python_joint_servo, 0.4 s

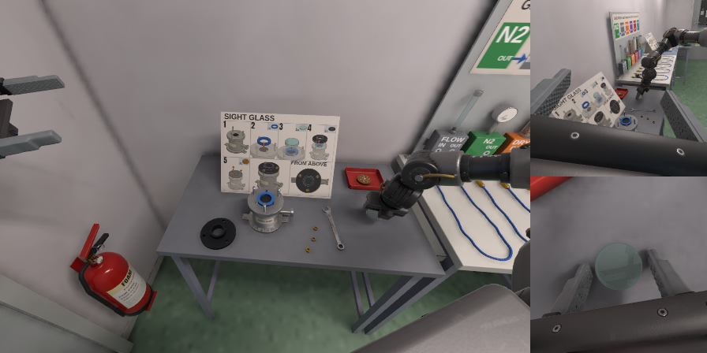R joints 91 73 -123 108 -50 -31 -23, 449 -556 18, 32 -25 -92, -62 -78 0, 68. L joints 65 41 -23 92 -63 41 -131, 554 180 476, 0 -100 4, -94 -1 -34, 110. Torso joints 755. Base. Camera 128 -29 636, 69 -25 -68, -34 -94 0
right.servo_j([1.590, 1.282, -2.145, 1.882, -0.875, -0.544, -0.404])
right.gripper.move(0.068)
left.servo_j([1.133, 0.722, -0.399, 1.612, -1.094, 0.719, -2.281])
left.gripper.move(0.110)
torso.move(0.755)
base.move(0.000, 0.000, 0.000)

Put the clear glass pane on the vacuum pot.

right.servo_j([1.585, 1.283, -2.145, 1.880, -0.866, -0.544, -0.409])
